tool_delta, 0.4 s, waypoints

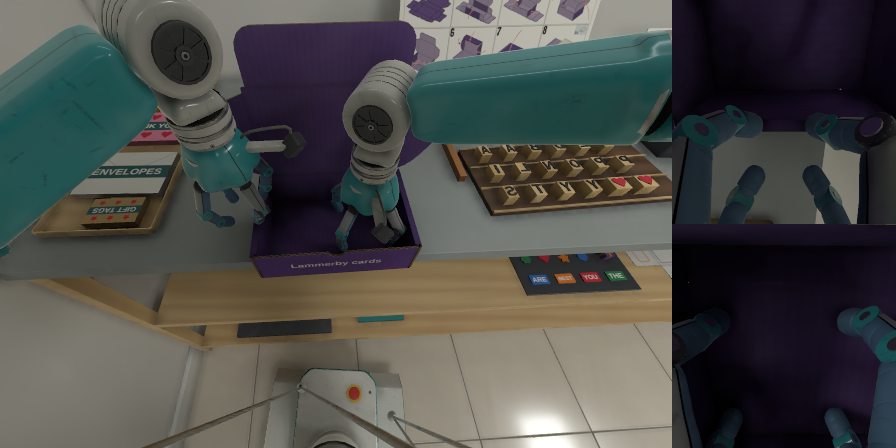R 47 369 255, -1 100 0, -76 -1 65, 94, tips 0 -54 123, 54 0 123, 0 53 123, -54 0 123. L -133 302 238, 1 100 1, 75 0 -66, 44, tips 0 28 122, 28 0 122, 0 -29 123, -28 0 123. Base. Head 3 56. Camera 1184, 0 82 57, 100 0 0

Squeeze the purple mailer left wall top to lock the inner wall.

R499498510501500500500t500500500i490500501m500500500r511500502 L498496485500500500480t500493498i488500497m500514496r514500496 B500500500
